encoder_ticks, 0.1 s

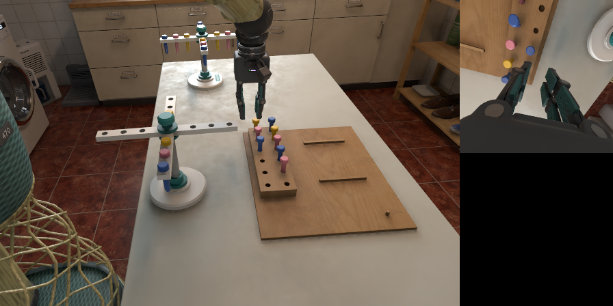R joints 129 1 44 90 -41 -56 148, 739 126 143, -1 -1 -100, -100 4 1, 30. Torso joints 589. Base. Camera 624 -602 573, 6 78 -62, 99 -10 -2
3513,2056,2543,3075,1585,1407,3736,30,589,0,0,2048

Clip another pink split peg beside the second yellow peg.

3484,2043,2537,3042,1574,1415,3730,30,590,0,0,2048
